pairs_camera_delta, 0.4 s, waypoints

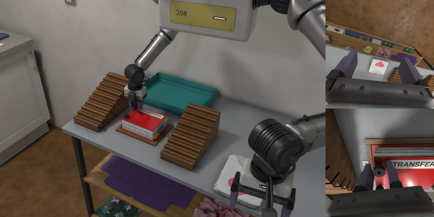R -127 -14 1519, 0 82 57, 93 21 -29, 32. L 206 207 674, 0 82 57, -92 -23 33, 94. Base. Camera 943, 0 -82 -57

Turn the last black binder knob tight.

R: position x=+0 y=+0 z=+0 rotation rx=-0.1 ry=-24.0 rz=-16.8 | base forward=+0 left=+0 turn_left=+0.0
